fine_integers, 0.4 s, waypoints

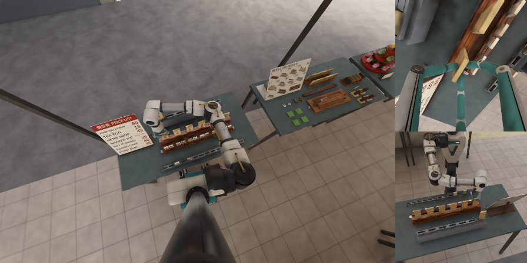R 427 181 194, 0 0 -100, -99 -13 0, 16, tips 0 -13 200, 13 7 200, -13 7 200. Base. Camera 33 -14 1159, 35 -7 -93, -20 -98 0
42700,18115,19377,-23578,20713,-1,1564,0,-1271,19963,1335,672,19981,-1326,705,19964,0,0,0

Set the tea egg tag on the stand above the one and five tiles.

42772,18177,18633,-23577,20711,-7,70,0,-896,19853,1248,415,19933,-1250,459,19926,-13,-3,0
